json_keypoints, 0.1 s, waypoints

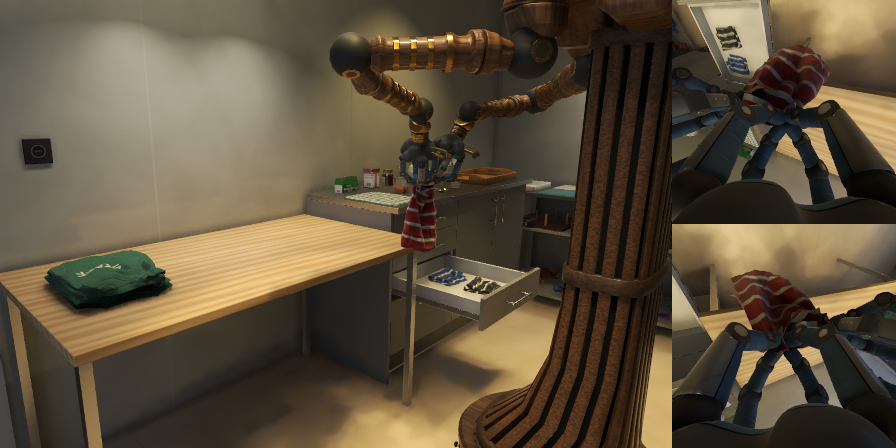R 533 -46 1089, 26 41 -87, 64 60 48, 8, tips 0 -15 173, 13 -2 173, 0 12 172, -12 -3 171. L 533 49 1089, 27 -40 -88, -64 61 -47, 3, tips 0 14 174, 11 1 172, -3 -9 171, -10 2 171. Base. Camera -443 1475 1319, 68 -70 -22, -72 -70 0
{"right": {"points": [501.6, -95.6, 1193.7, 524.5, -54.6, 1082.3, 542.1, -37.9, 1095.6], "thumb": [0.0, -15.3, 173.3], "index": [13.4, -1.7, 172.5], "middle": [0.2, 12.0, 171.7], "ring": [-11.8, -3.3, 170.9]}, "left": {"points": [500.5, 96.7, 1194.4, 525.1, 56.2, 1083.5, 540.1, 42.0, 1094.5], "thumb": [0.0, 13.8, 174.5], "index": [10.9, 1.2, 172.1], "middle": [-2.8, -9.1, 171.2], "ring": [-10.3, 2.0, 171.4]}, "base": [0.0, 0.0, 0.000]}

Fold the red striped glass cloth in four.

{"right": {"points": [502.0, -93.6, 1193.7, 527.4, -50.8, 1084.0, 540.3, -38.8, 1093.5], "thumb": [0.0, 4.5, 159.4], "index": [-16.1, -0.4, 150.2], "middle": [0.3, -17.0, 149.6], "ring": [15.6, -0.4, 150.7]}, "left": {"points": [501.6, 98.7, 1194.0, 526.9, 56.7, 1084.1, 539.6, 44.5, 1093.5], "thumb": [0.0, -8.3, 158.4], "index": [-17.5, 0.1, 149.3], "middle": [-0.2, 17.8, 150.0], "ring": [18.8, -0.3, 149.3]}, "base": [-6.4, -7.9, -0.001]}
